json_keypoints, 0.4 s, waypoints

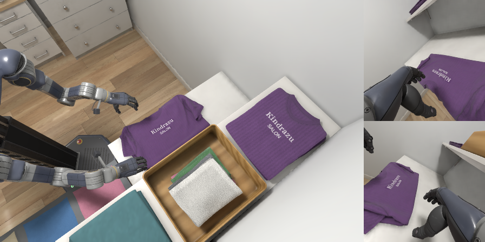R 548 -152 191, 9 17 -98, 91 38 15, 82, tips 15 -2 124, 21 95 126, 4 96 125, -13 96 122, -27 97 106. L 493 145 191, 17 -10 -98, -98 -16 -15, 82, tips 14 2 125, 21 -95 125, 4 -95 125, -13 -96 122, -27 -95 107. Base. Camera 784 -363 1286, 0 37 -93, 100 -2 0
{"right": {"points": [536.8, -172.5, 308.6, 501.1, -171.4, 183.1, 594.4, -132.3, 198.7], "thumb": [14.8, -1.8, 124.4], "index": [21.2, 95.4, 125.7], "middle": [3.7, 95.7, 125.5], "ring": [-12.8, 95.5, 121.7], "little": [-27.5, 96.8, 106.2]}, "left": {"points": [472.9, 157.3, 308.2, 443.3, 136.6, 182.8, 543.0, 153.3, 198.2], "thumb": [14.5, 2.0, 124.5], "index": [21.3, -95.3, 125.4], "middle": [3.5, -95.2, 125.0], "ring": [-12.9, -96.1, 121.9], "little": [-27.2, -95.0, 107.0]}, "base": [0.0, 0.0, 0.000]}

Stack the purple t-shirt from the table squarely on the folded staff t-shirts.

{"right": {"points": [613.2, -114.4, 247.9, 569.0, -130.2, 125.0, 659.0, -71.4, 132.3], "thumb": [14.7, -6.0, 124.3], "index": [21.2, 98.8, 125.7], "middle": [3.6, 99.7, 125.5], "ring": [-12.8, 98.5, 121.7], "little": [-28.2, 99.3, 105.4]}, "left": {"points": [491.1, 115.4, 246.8, 452.6, 86.1, 124.5, 551.5, 128.4, 130.6], "thumb": [14.7, 5.2, 124.5], "index": [21.3, -99.7, 125.4], "middle": [4.5, -99.2, 125.0], "ring": [-12.9, -100.1, 121.9], "little": [-28.0, -99.5, 105.2]}, "base": [0.1, 0.1, 0.000]}
